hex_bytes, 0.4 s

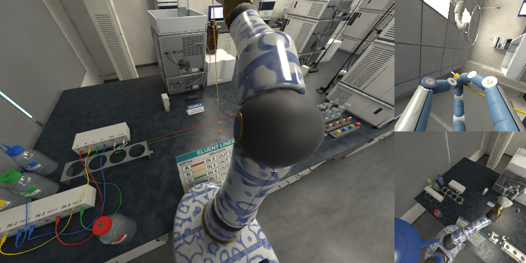R 58 -46 650, -23 -46 86, -45 83 32, 0, tips 0 -3 138, 10 2 143, -11 2 143. Base. Camera 797, 0 75 66, 100 0 0

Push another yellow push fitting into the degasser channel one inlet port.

8659DF62B66488C808DBF800800800800800800800800800800800800
